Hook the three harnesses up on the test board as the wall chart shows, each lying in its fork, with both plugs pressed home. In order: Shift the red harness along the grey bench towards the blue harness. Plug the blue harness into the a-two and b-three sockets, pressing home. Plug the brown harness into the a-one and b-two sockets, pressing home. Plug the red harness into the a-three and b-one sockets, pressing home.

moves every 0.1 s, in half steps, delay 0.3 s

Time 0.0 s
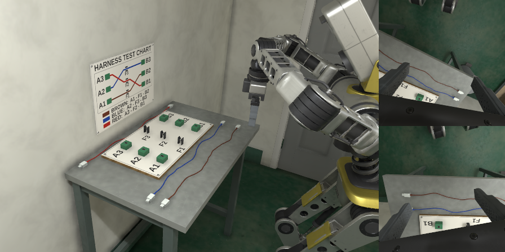C528 R575625543500600501478501403110e616581601 L557611477500600500477500403110e572569407

hold
R500506500 L500506500
R500520500e500518500 L500520500e500518500
R500536500e500536500 L500536500e500536500
R500544500e500544500 L500544500e500544500
R500542500e500542500 L500542500e500542500
R500534500e500538500 L500534500e502538500
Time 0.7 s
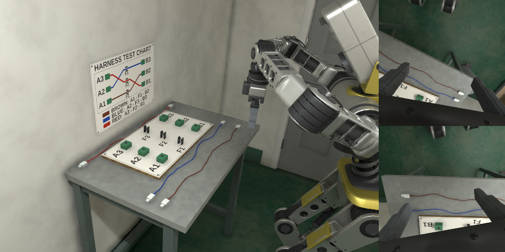C528 R575628543500600501478501403110e616583601 L557615477500600500477500403110e572570407

R500518500e500522498 L500518500e502524500
hold
hold
hold
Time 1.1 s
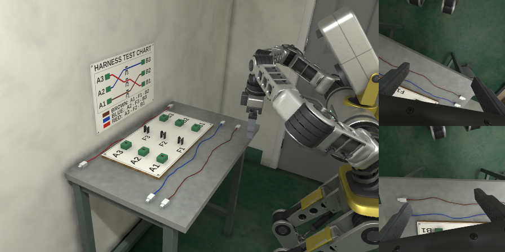C528 R575636543500600501477501403110e616592601 L557623477500600500477500403110e572580407

hold
hold
B505500507
B516500523
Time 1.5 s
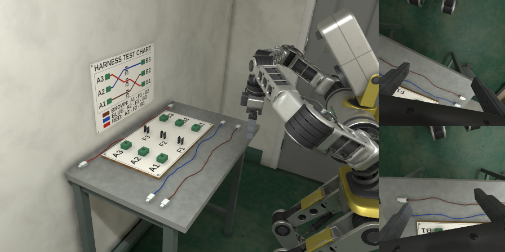C528 R575636543500600501478501403110e616593601 L557623477500600500477500403110e572580407

R496502499 B527501540
L494504497 B534502549
R498500498 B532501547
B523501534
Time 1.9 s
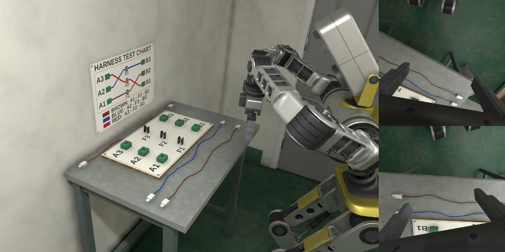C528 R568636540500600501482501402110e610593600 L554623473499600500481500402110e572581406

L504498503 B511500515
R504498503 B510500502
B521500498
L496502501 B537500498
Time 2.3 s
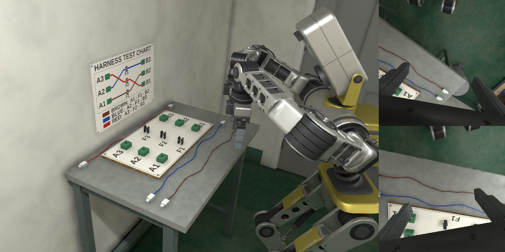C528 R550636530500600501494501400110e582593595 L543623462500600500493500400110e570581397

B549500499
B553500500
B550500501
B540500500
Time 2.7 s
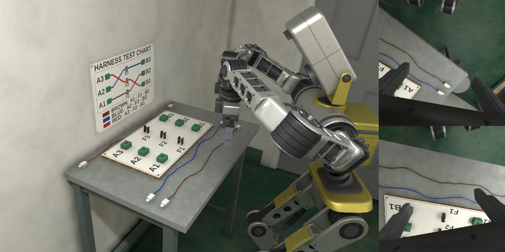C528 R539636532500600501494501400110e573593595 L532623464499600500493500400110e561581397

B526500500
B510500499
B502500491
B504500476
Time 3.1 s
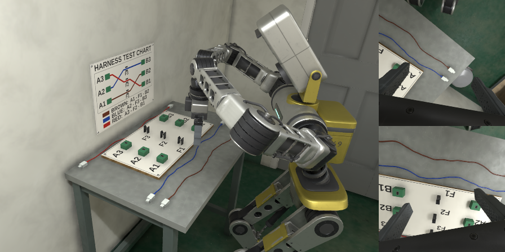C528 R518637533500600501494501400110e552593597 L511623465500600500493500400110e540581399

B510500460
L495502503 B514499448
R500502502 B516499439
R502500502 B518499433
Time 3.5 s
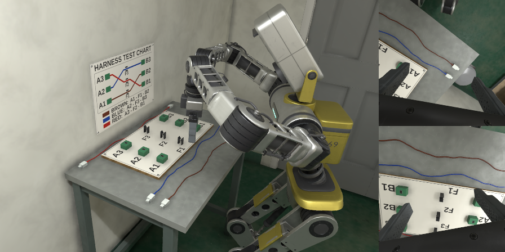C528 R518636537500600501489501401110e552593599 L509623470500600500488500401110e533581401

B518499431
R500500500 B518499434
B516499441
B513499451
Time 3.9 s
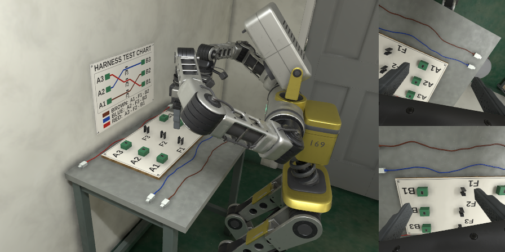C528 R522636556500600501470501405110e566593609 L499623491500600500469500405110e512581418

B509500464
B505500479
R498500498
R498500498 L500500498
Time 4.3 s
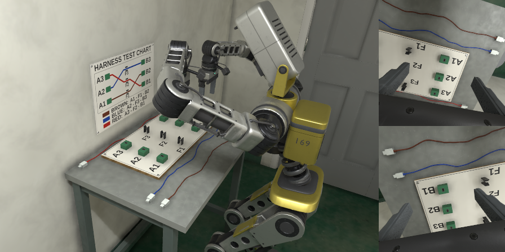C528 R528636571500600500454501411110e581593616 L494623511500600500454500411110e493581438

hold
hold
L500500500
hold
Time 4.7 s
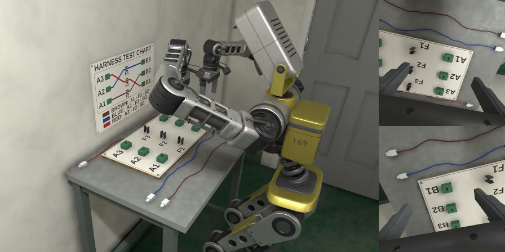C528 R529636572500600501452501412110e584593617 L494623513500600500452500412110e490581442

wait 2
L504500503502500498500
L509502507505498495500
L514504512505496491500e500500500
L520506517508496485500e502498498
L529504524513494482500e501500496
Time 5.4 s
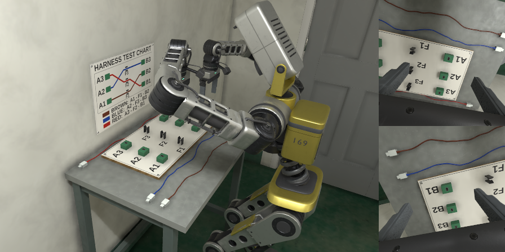C528 R529636572500600501452501412110e584593617 L494623513500600500452500412110e490581442

L534504529517492476500e499502494
L539500536520488472500e499502494
L543496540521484469500e501502494
L546490545521482463500e501502494
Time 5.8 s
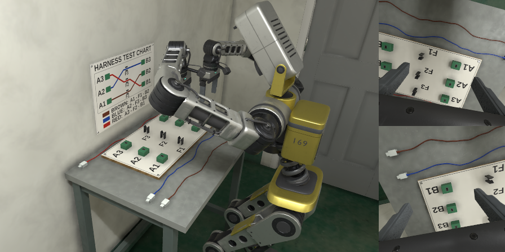C528 R529636572500600501452501412110e584593617 L499624517510599507455511411110e490581442

L545480551524478459500e499504492
L541470556526472455500e499504492
L536462562527466451500e499506490
L523454564526460447500e499506490
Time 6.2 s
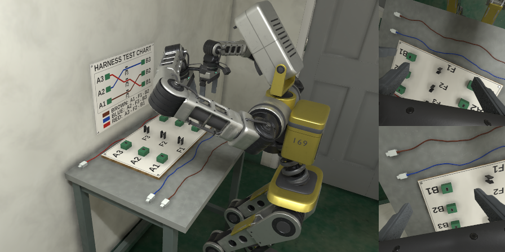C528 R529636572500600501452501412110e584593617 L509623526532591525471534411110e490581441

L507446566524454443500e501504490
L487440567524450441500e502504488
L465440566522444441500e500506488
L441444560519438438500e500506488
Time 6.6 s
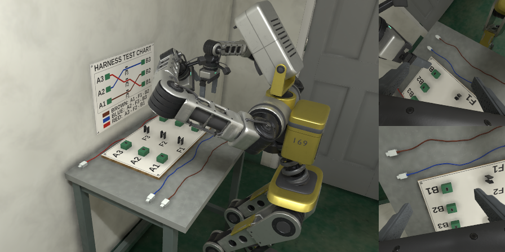C528 R529636572500600501452501412110e584593617 L516617538550572548504553415110e490582439

L416452551515434435500e500506486
L392466539511428433500e500506486
L373484525507424432500e500506486
L360508507503422434500e502506486
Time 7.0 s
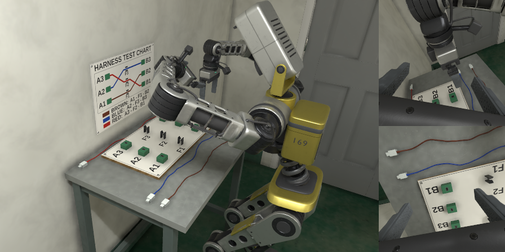C528 R529636572500600501452501412110e584593617 L510603554547534581566548442110e490583437

L351532485499420435500
L352556463495418437500e502506486
L361578440491416436500e500506488
L376600420484418437500e500506488
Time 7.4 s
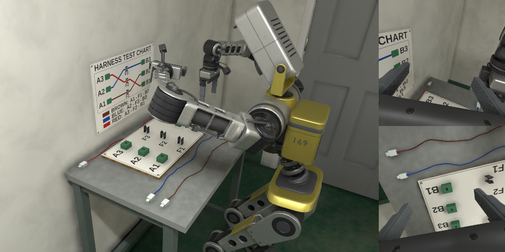C528 R529637572500600501452501412110e584593617 L483599560507514599600505492110e490584434

L397614401480420439500e502506488
L423624384478422442500
L451620376475424444500
L471610375475426446500
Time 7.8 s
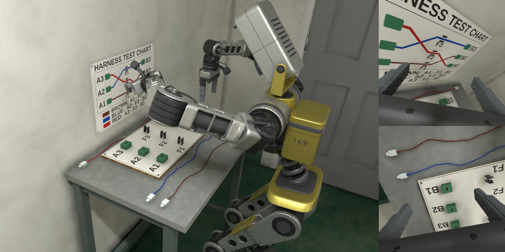C528 R529636572500600501452501412110e584593617 L452615548458530585577462551110e490585432

L488590383478426453500
L499572393481428461500
L508556400480430467500
L517544405482434471500
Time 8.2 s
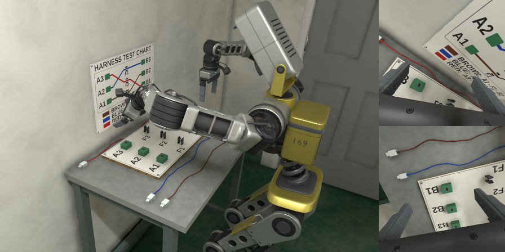C528 R529636572500600501452501412110e584593617 L440641522440565546516454587110e491586429

L526534413481440475500
L529524421480444481500
L532516432480450483500
L533510440482458485500
